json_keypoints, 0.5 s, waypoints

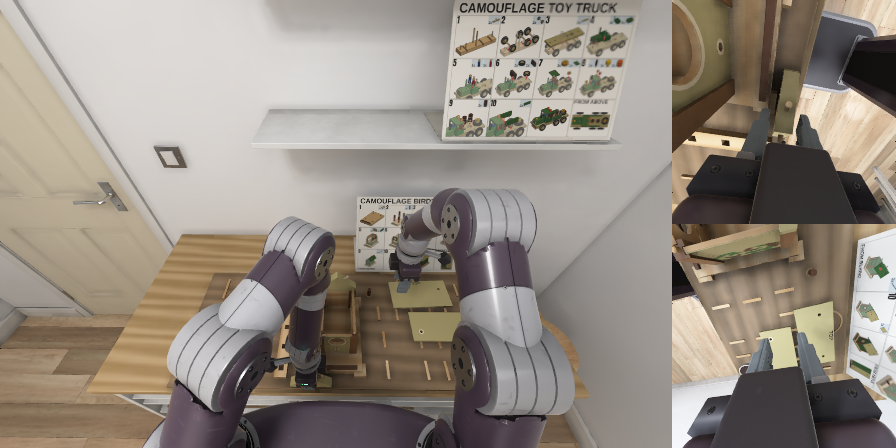R 465 -181 215, 0 0 -100, 100 0 0, 36. L 258 76 65, 0 0 -100, -100 0 0, 38. Base. Camera 25 1 863, 73 1 -69, 2 -100 0
{"right": {"points": [465.2, -181.3, 334.8, 436.9, -180.9, 214.8, 493.1, -180.7, 214.7]}, "left": {"points": [257.4, 75.6, 185.5, 228.4, 76.1, 65.5, 286.8, 76.1, 65.5]}, "base": [0.0, 0.0, 0.000]}

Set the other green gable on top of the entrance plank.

{"right": {"points": [465.1, -181.1, 334.8, 436.8, -180.8, 214.9, 493.0, -180.6, 214.8]}, "left": {"points": [256.8, 75.7, 185.7, 247.1, 76.3, 65.6, 267.4, 76.3, 65.7]}, "base": [-0.1, 0.0, 0.000]}
